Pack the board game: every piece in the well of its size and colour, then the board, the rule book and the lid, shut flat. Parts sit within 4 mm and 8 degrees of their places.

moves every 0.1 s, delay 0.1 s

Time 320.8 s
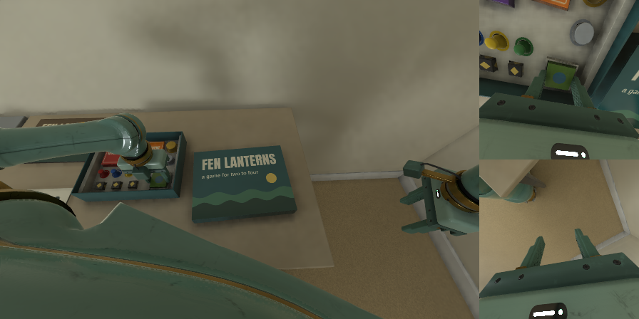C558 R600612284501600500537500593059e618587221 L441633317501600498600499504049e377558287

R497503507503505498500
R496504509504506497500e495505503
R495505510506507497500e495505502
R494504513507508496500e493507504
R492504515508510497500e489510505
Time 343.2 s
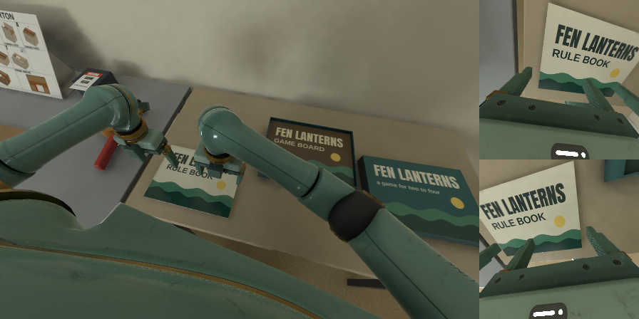C558 R488622314490600502597510476099e554583276 L443621326510600498596490475100e383574281

R501529498 L501529497499500500500e511523487
R501533498499501500500 L502534497e514526485
R501531499 L502532497e513523486
R500524499 L501525498e511517488
R500515499 L500515499
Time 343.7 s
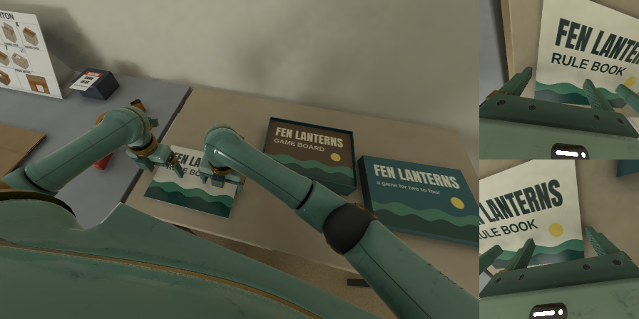C558 R488637314491600501596509475099e552588272 L444636325510599497596490475100e388585275

R499508500 L501509499
R497503500 L503504498
R494501501 L506502498
R491501502 L509502497
R490501502 L511501497
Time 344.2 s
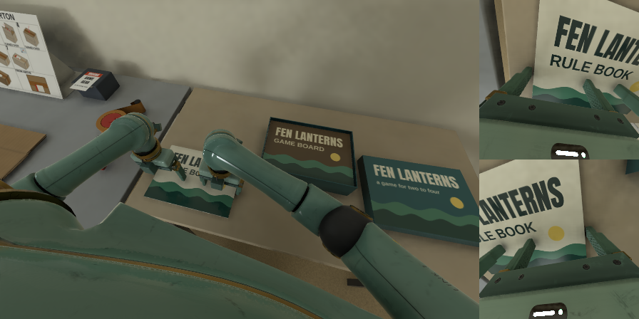C558 R487640314492600501596508474100e551589271 L445639325508600498597492475100e390588274

R493500502500500502500
L508501498
hold
hold
R493488500 L508489498499500496507
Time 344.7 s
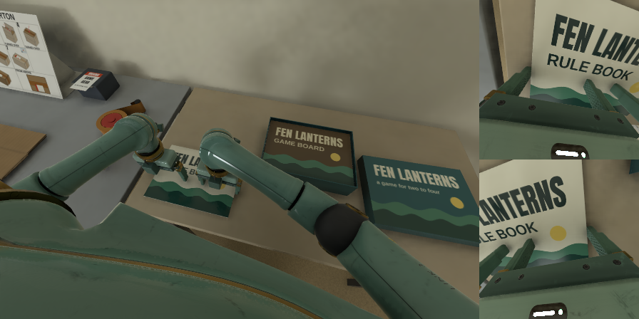C558 R486641315493600500596507474102e549588272 L446640325506600498597493476103e391588275

R493476500 L508477498
R493463500501499504507 L507464498e489481515
R495457501 L509458498e489477520
R505462510500496503500 L518464504499497497500e498483527
R516473522499493502500 L529475510499493497500e511494531
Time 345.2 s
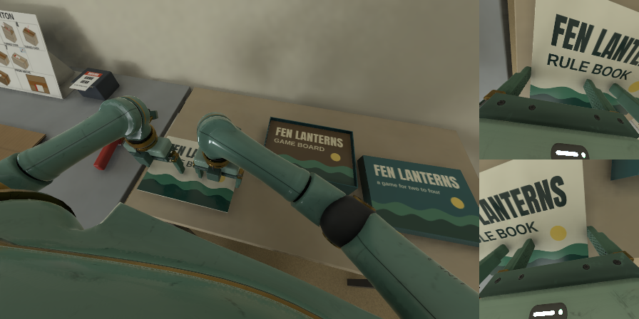C558 R487626315492600501597508475103e551585274 L446625325507600499597493476103e386580281

R527485532499490503500 L539487515499490496500e523507532
R531492536500488503500 L544494518499488496500e531515531
R533496537501487503500 L546498519499487496500e536518529
R531496536501488503500 L545498519500488496500e537516526
R525496531500490503500 L540498515500490496500e532512520
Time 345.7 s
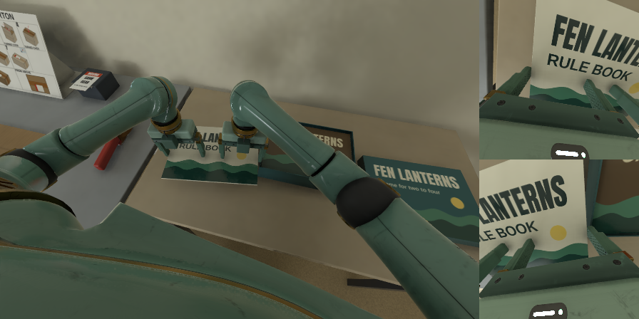C558 R505622333493600498600507495103e557577280 L463621335507600499600493496103e397582297

R517496524500492503500 L532497511500492496500e526509515
R505497513501495503500 L521497506500495497500
hold
R492497499
hold
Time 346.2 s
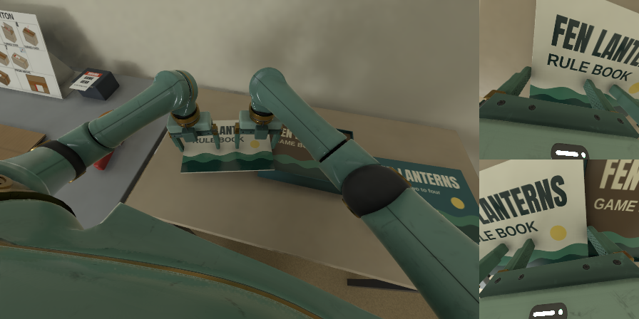C558 R514622341493600497600507504103e558572283 L472621340507600500600493505103e408585305

hold
L506498498500500497500 B500499498
R491497498 L506498498 B503495492
B509489482
B514482471
B519476461
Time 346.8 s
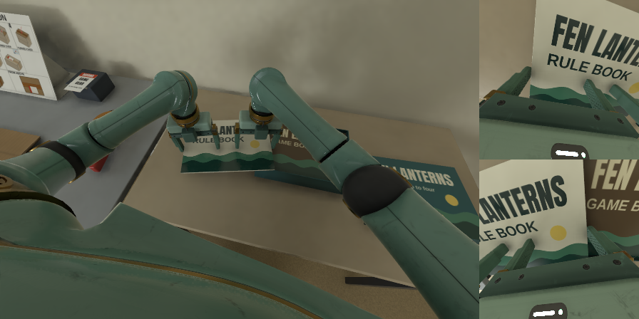C558 R515622342494600498600506504103e559573283 L472621340508600501600492505103e408585305

B521472454
B523469450
B523468450
B522470453
B520474458
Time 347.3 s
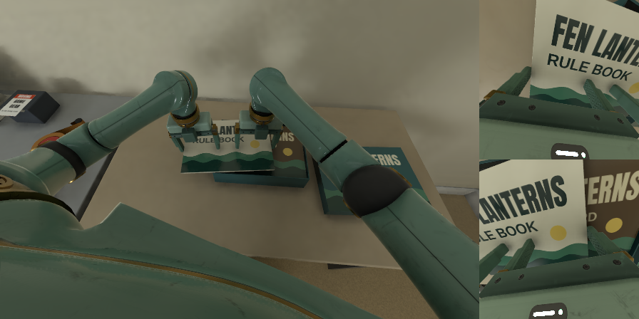C558 R514622341493600498600507504103e558573282 L472621340507600500600493505103e407585304

B516479466
B511485477
B506493488
hold
hold
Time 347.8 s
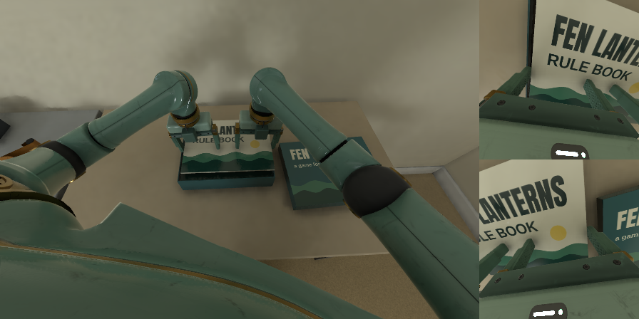C558 R514622341493600498600507504103e557573283 L472621340507600500600493505103e407585304

hold
hold
hold
hold
hold
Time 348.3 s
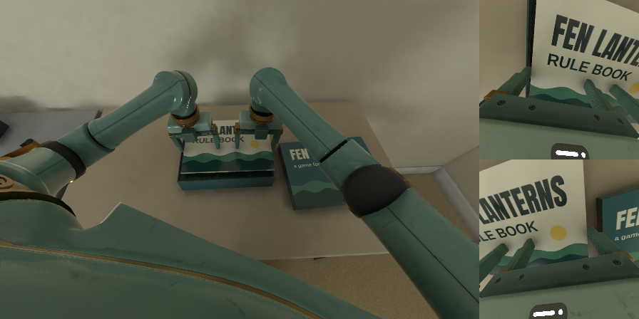C558 R514622341493600498600507504103e558573283 L472621340507600500600493505103e407585304

hold
R490499495 L505500495500499497500
R488501492500499503500 L504502491
R487502490500498503500 L503502490500499497500
R488502491 L503502490
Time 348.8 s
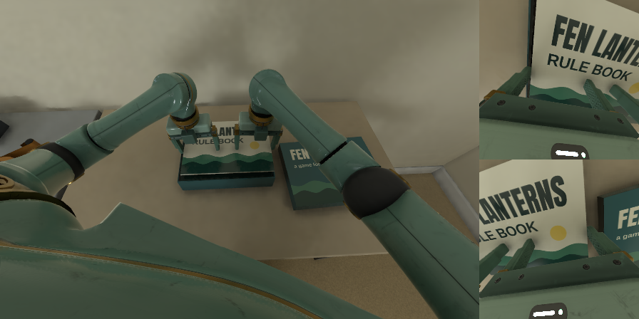C558 R514623340494600498600507504103e559574282 L471622338507600500600493505103e407585303

R489503493 L504503493
R491502496 L505503497
R494501498 L503501499
R497499500 L501500499
R499498500 L498500499
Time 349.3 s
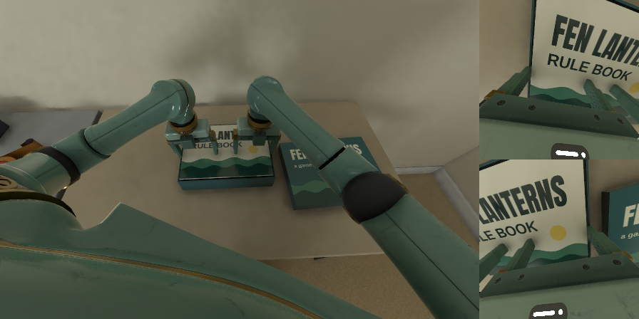C558 R513625338493600498600507505102e559575281 L470624336507600501600493506102e405586301

R503497500 L497499499
R508491498 L501492498
R517485497500500501500 L509485497500499499500
R535486494500499502500 L529485494500499498500e519501516
R553491491500499502500 L549490490500499498500e536509519
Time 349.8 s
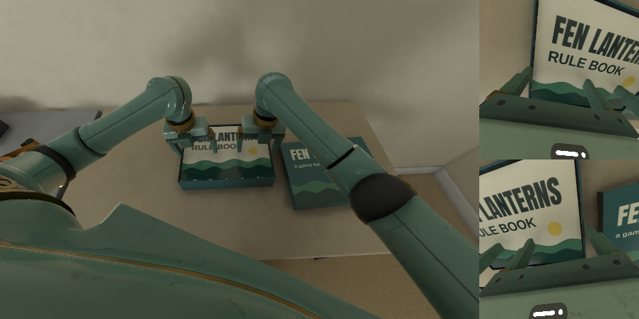C558 R517621338490600498599510505100e564576281 L472621335510600501599490506100e404584302

R564494488500499502500 L560493487500499498500e546510521
R566494488499499502500 L561493487500499498500e549508520
R565493488499499502500 L560493487500499497500e551506517
R565493489499499502500 L561493487501499497500e553505513
R566494488500499502500 L562493487501499497500e555503509
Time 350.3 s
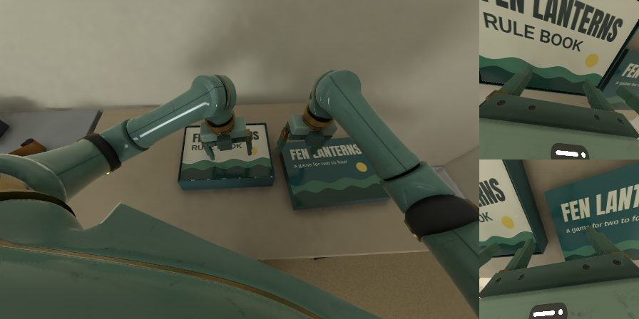C558 R547617333486599498599514507100e589579272 L500617330513599500599487508100e427588313

R566494488500499502500 L562493486e556502505
R565493488500499502500 L561493486500499497500e556500501
R564493489499499502500 L560493486501499497500e554499496
R564493488499500502500 L559493486501499497500e554497492
R562494489500500502500 L557494487500499497500e551496489
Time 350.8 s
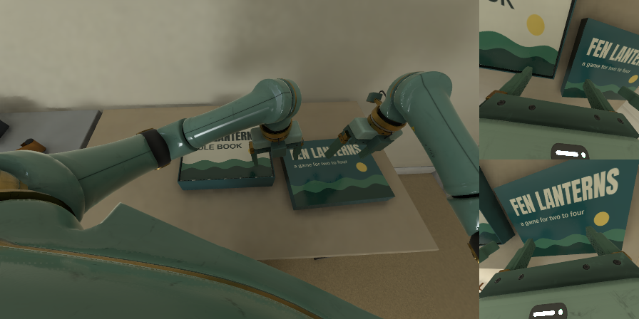C558 R581614327482598498598518509100e607577260 L531614323517599502598483510100e456588315

R549495491 L545495490500500497500e539496489
R534496494500499501500 L531497493
R516497497 L514498497
L504499499
hold
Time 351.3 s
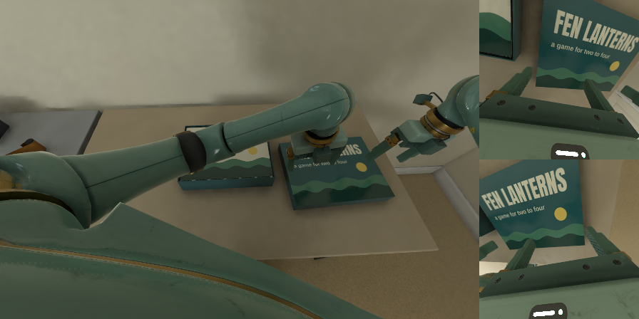C558 R603612324479598498597521510100e614573254 L552612319519598502598481510100e475585311

hold
hold
hold
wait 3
R501511500 L500510499500499499500
R501523500499500500500 L500522499500499498500
